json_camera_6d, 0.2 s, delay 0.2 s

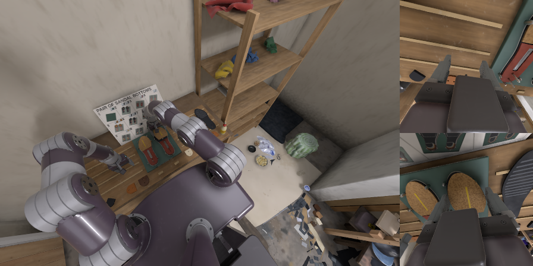R -300 -15 978, 0 51 86, 82 -49 29, 86. L -462 214 836, -1 51 86, 82 -49 29, 70. Base. Camera 906, 1 -51 -86
{"right": {"position": [-0.300, -0.015, 0.978], "rotation": [-0.570, -0.709, 0.415, 0.822, -0.491, 0.289], "gripper": 0.086}, "left": {"position": [-0.462, 0.214, 0.836], "rotation": [-0.570, -0.711, 0.411, 0.821, -0.488, 0.294], "gripper": 0.070}, "base": [0.000, 0.000, 0.000]}

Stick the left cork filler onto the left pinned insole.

{"right": {"position": [-0.308, -0.011, 0.975], "rotation": [-0.570, -0.709, 0.415, 0.822, -0.489, 0.294], "gripper": 0.076}, "left": {"position": [-0.462, 0.214, 0.836], "rotation": [-0.571, -0.710, 0.413, 0.821, -0.487, 0.298], "gripper": 0.070}, "base": [0.000, 0.000, 0.000]}
